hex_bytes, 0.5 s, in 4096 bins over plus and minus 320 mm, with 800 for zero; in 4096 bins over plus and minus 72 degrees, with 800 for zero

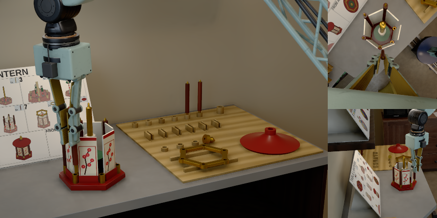R -245 507 1317, 2 100 0, 87 -2 -50, 14. Camera 675, 0 31 95, 100 0 0

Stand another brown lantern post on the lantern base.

8497C8831800800800FFF
